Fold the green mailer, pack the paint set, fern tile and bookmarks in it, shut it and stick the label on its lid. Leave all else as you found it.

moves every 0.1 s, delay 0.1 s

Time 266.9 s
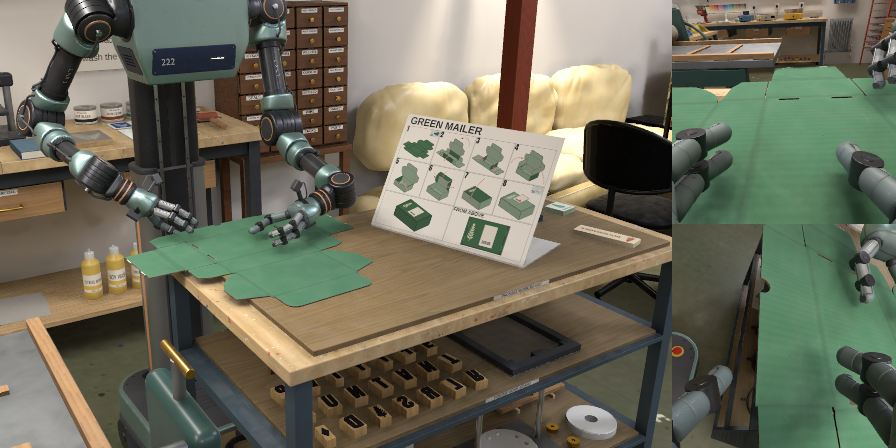C519 R408651669578562513551450430079t500451646i512548647m488547647e311593717 L460648651423527442442509581079t500549645i512453647m488452647e463605748

L500511501
hold
hold
hold
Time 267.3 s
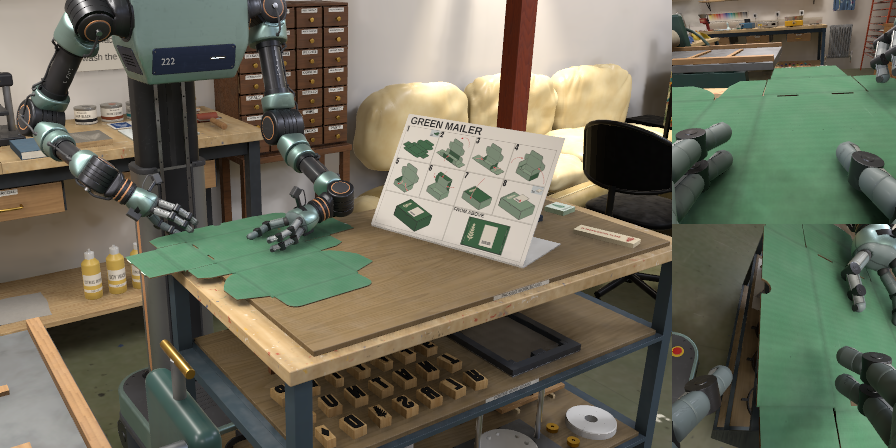C519 R408651669578562513551450430079t500451646i512548647m488547647e311593717 L459650651423524441442510580079t500549645i512453647m488453646e464604746

Lm500499500
hold
R501500499
hold
Lm500498501
hold
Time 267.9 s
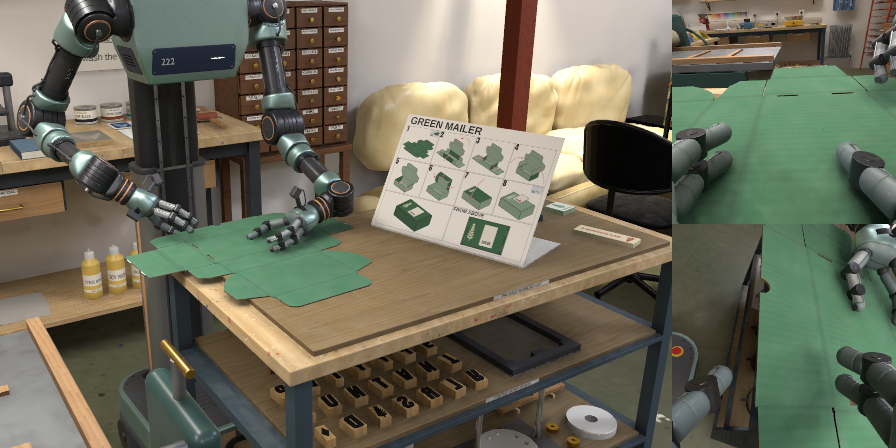C519 R408651669578562513551450430079t500451646i512548647m488547647e311594717 L459650651423524441442510581079t500549645i512453647m488453646e464604746

hold
R504500493 L499509500
R507500487 L497511499502501499500
R509500483 L497512499
R509499483
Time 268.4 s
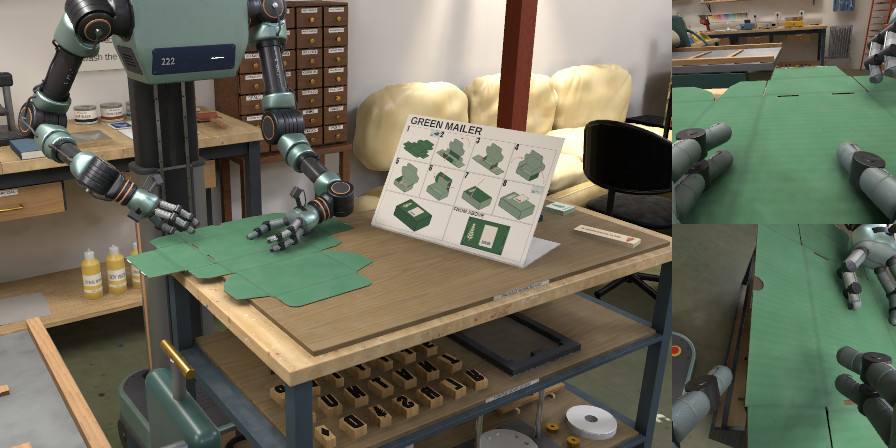C519 R410651666578561513551450430079t500451646i512548647m488547647e313595715 L459650651423524441442510581080t500549645i512453647m488453647e465603745

R508489484503501502500 Lm500498500
R507478487505501504500
R508472486507500505500
R511472484508500505500t500505500 Lt500501501
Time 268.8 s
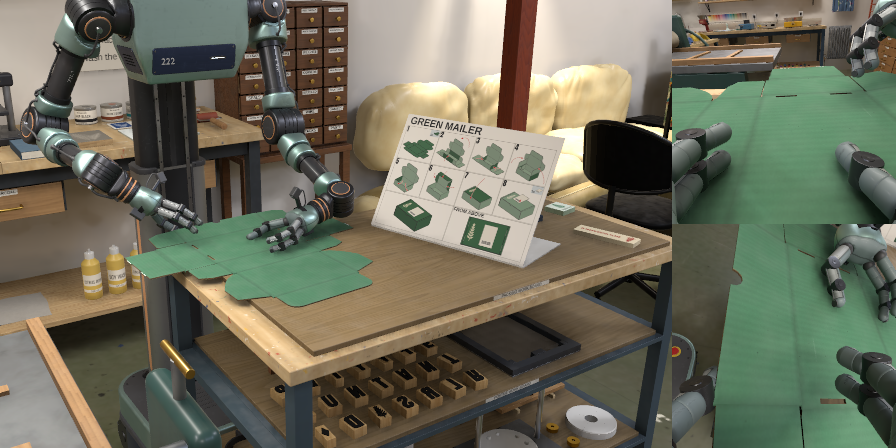C519 R412647661576563514552454428084t500447645i512548647m488547647e315597710 L459650650423524441442510581079t500548645i512453647m488451646e465603744

R515476480508500505500t500507500 Lt500502501
R517480477508500505500
R519486474507500505500t500507501 Lm500501501
R520492472506500504500t500507501 Lt500503500
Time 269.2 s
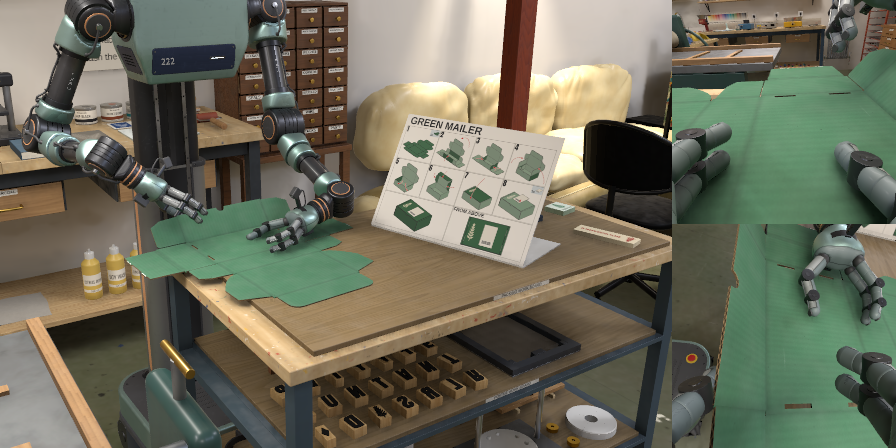C519 R417637655571567522555466424083t500448645i512548647m488547647e321601699 L459650650423524441442510581079t500548646i512453647m488451646e465603744

R520499471506500504500t500508501
R519506472506501504500 Lt500503500
R518512473505501504500t500508500 Lt500503500m500501501
R515516477505500504500
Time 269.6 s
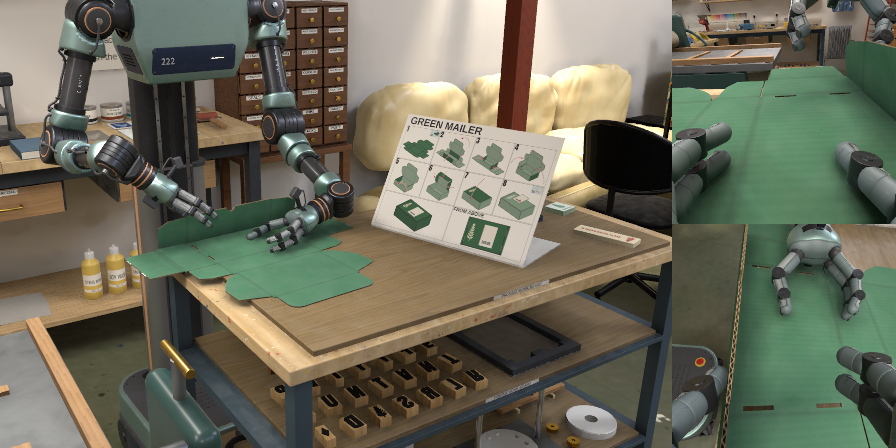C519 R424636645567569528557477421080t500450646i512548647m488547647e336605689 L459650650423524441442510581079t500548646i512453647m488451647e465603744

R510512485 Lt500503500
Rt500506500 Lt500503500
Lm500501500
hold
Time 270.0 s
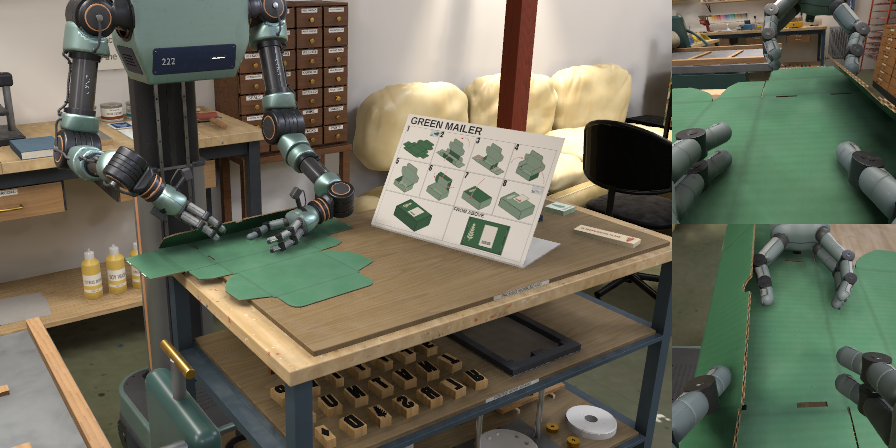C519 R428640640564570532558483420080t500451645i512548647m488547647e344606684 L459650650423524441442510580080t500549646i512453647m488452647e465603744

Lt500503500
hold
hold
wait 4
R495495505497500498500t500502500i500492495m500492494 Lt500504500m500502501
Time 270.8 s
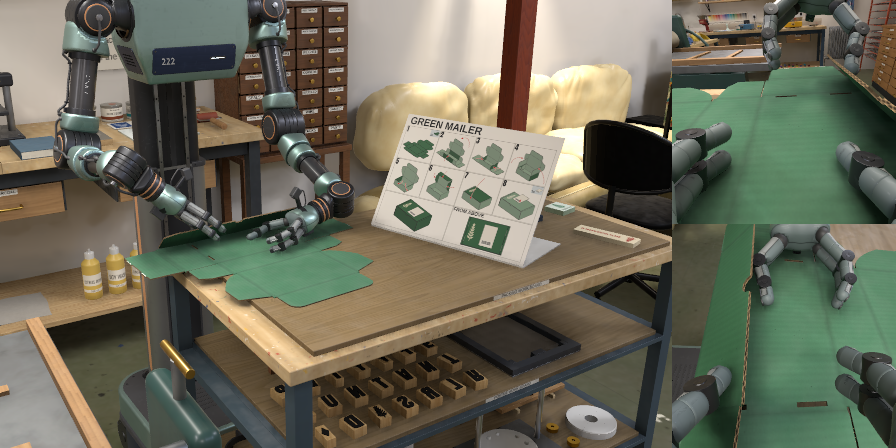C519 R428640640564570532558483420080t500451645i512548647m488547647e344606684 L459650650423524441442510581080t500549646i512453647m488452646e465603744

R489489513495501497500t500501500i500489490m500488489
R485488519495501496500i500487485m500486485
R483488519496500496500t500503500i500496498m500497499
R479477509498501498500t500506500i500503507m500503507 Lt500503500
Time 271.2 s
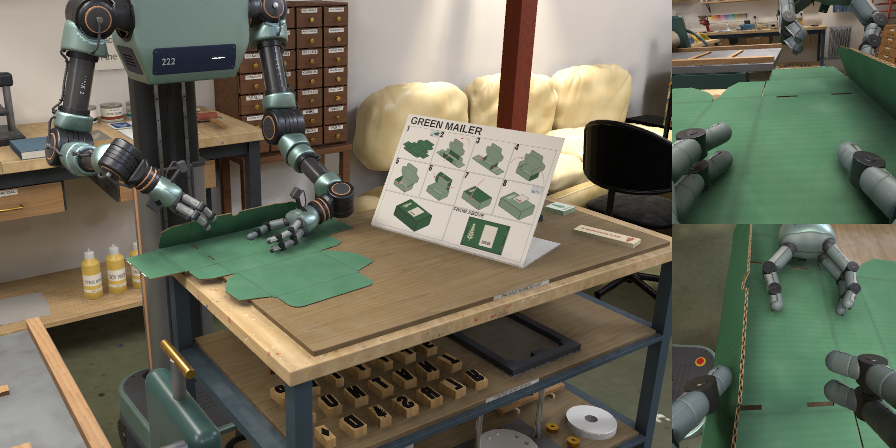C519 R425637644567569527556477421067t500451645i512536637m488534636e336605689 L459650650423524441442510581080t500550646i512453647m488452647e465603744

R478467496502503500500t500511499i500500503m500501503 Lm500501501
R486472486508506502500i500497499m500497499 Lt500503500
R496485481512510504500t500507500i500496497m500496497 L497509503
R504494479514512504500t500504500i500498499m500498499 L495498506
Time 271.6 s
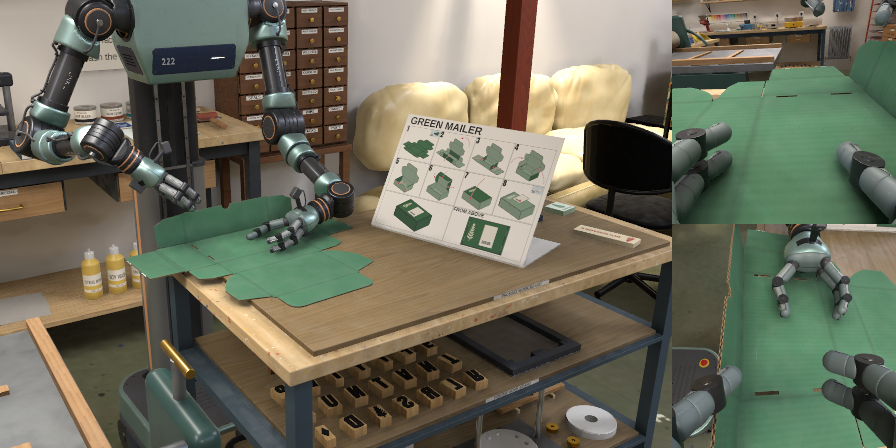C519 R417626645568568526552479418057t500460645i512535640m488534639e321599683 L459650650423524441442510581080t500549646i512453647m488452647e465603744

R507498480514513504500t500495498i500500493m500499493 L491487511
R508499482514513505500t500499492i500500493 L484484520
R508499484513513505500t500504487i500499493m500499494 L480489529t500499500m500501500
R508500484513513504500t500511489i500499500m500499500 L479501532t500498500m500500499
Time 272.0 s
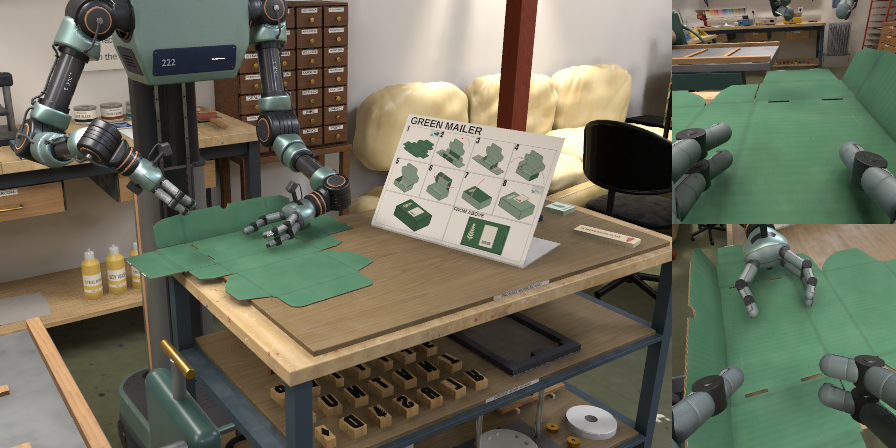C519 R420625635568568527537500407054t500461642i512532634m488532633e326599677 L456647653423526442442509581082t500552646i512453647m488453647e459606751

R509502483513513504500t500515496i500491498m500491498 L483509526t500497500m500499499
R510503481514513505500t500497500i500499499m500499499 L491513514t500498500
R511503481514512505500t500496497 L498511505499500500500
R510503482513512505500t500497497i500501499m500502499 L500508501496500498500
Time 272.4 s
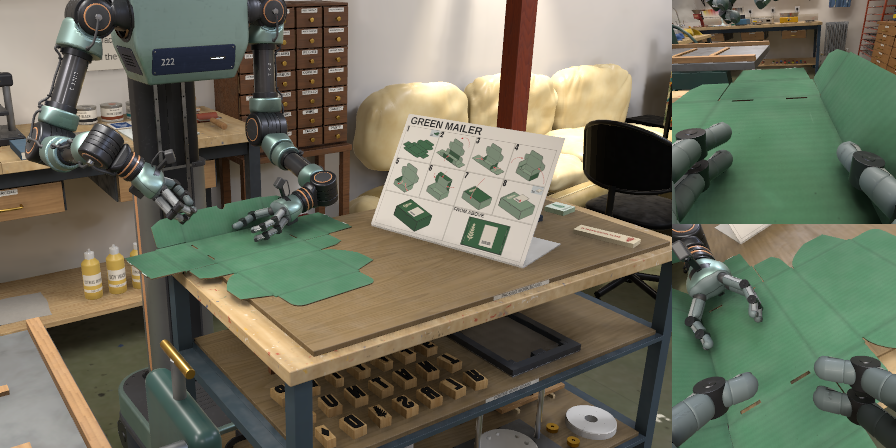C519 R423625628569567528519521404037t500473633i512528631m488527631e334600673 L449649664423526442442509581080t500549646i512453647m488452647e452608760

R509502482513513505500t500500498i500501500m500502500 L499506502493500496500
R509502483513513504500t500500499 L499506503492500494500
R510503482514513504500 L499505503491500493500
R510503481514513505500 L500505502491500493500
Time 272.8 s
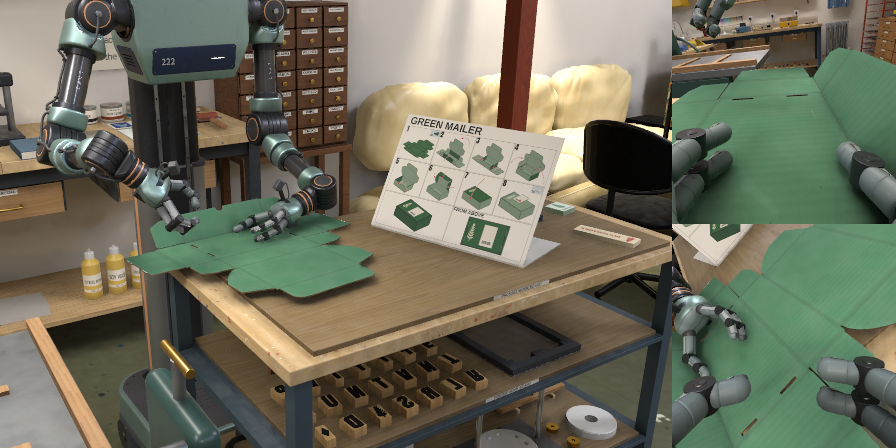C519 R428626620570566528500540408044t500469630i512530630m488530630e342600668 L449650664424524440443518580080t500549646i512453647m488452646e452608760

R510503481513513505500 L500505502492500493500
R510502481513513505500 L500506502494499494500
R510502481513512505500
R510502481514513505500
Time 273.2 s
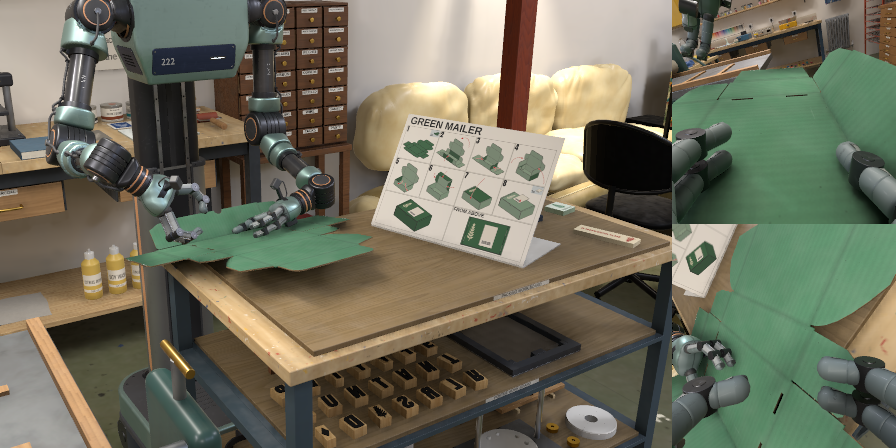C519 R432628613570565529480557420045t500468629i512530631m488530631e349598663 L448649664425522437444530577080t500549645i512453647m488452646e451608762

R510503481514513504500 L501507500
R510503481513513504500
R510503481513512505500
R510505481513513505500
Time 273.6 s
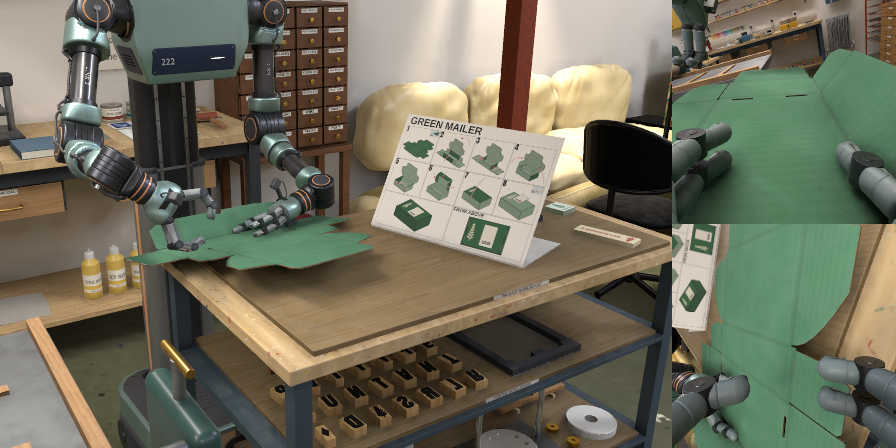C519 R436629605572564529463569439045t500468629i512530631m488530631e356595657 L448649664425522437444530577080t500549645i512453647m488452646e451608762

R510507481514513505500
R509511481513513505500 Lm500499501
R509517482513512505500
R507531487509509503500
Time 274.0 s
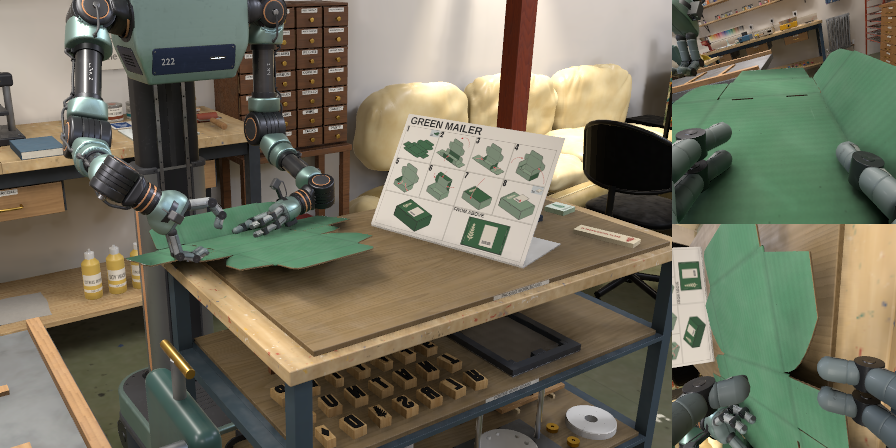C519 R440632597572563528448576461045t500468629i512530631m488530631e363591651 L448649664425522437444530577080t500549645i512453647m488452647e451608762

R505541492505505502500 Lt500501500
R501530497
R500512499500501501500 Lm500499500
hold
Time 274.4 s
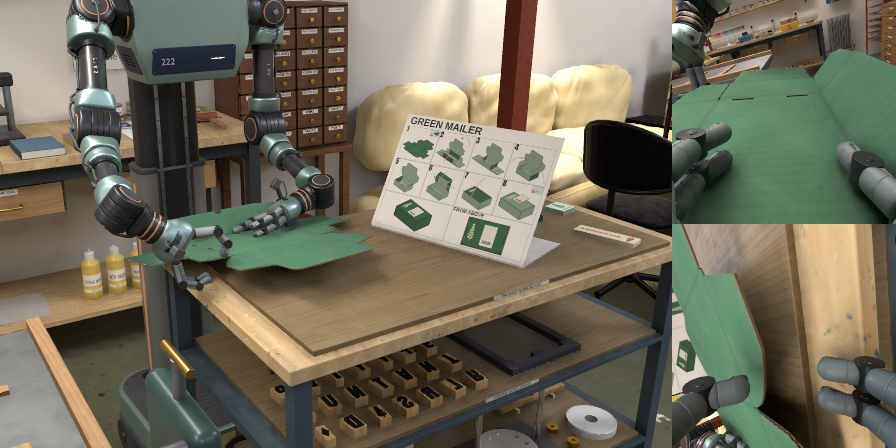C519 R442645593573563528443578473045t500468629i512530631m488530631e370585646 L448649664425522437444530577080t500549645i512453647m488452647e451608763

R500500501
R502499501
R509499506
R516499512500499499500
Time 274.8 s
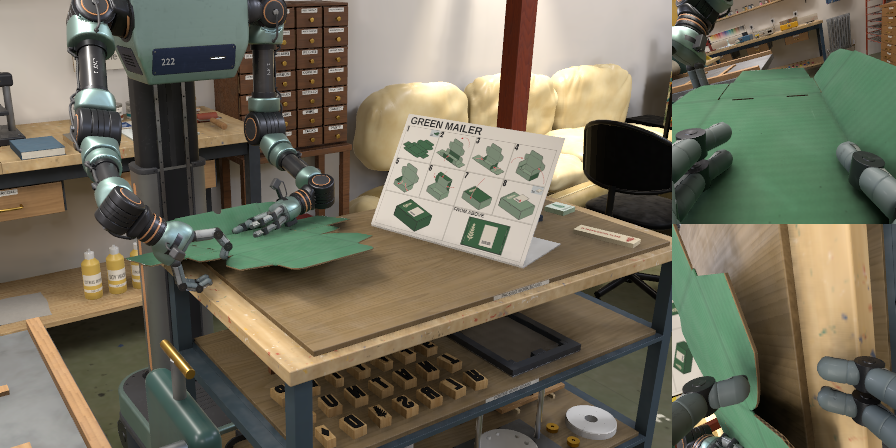C519 R442645593572563527442577473045t500468629i512530631m488530631e370585647 L448649664425522437444530577080t500549645i512453647m488452647e451608763

R521499516 Lm500499499
R521499515499499499500 L501507500500500498500
R521499515 L501508500503500500500
R520499514 L501509499507500502500m500499500
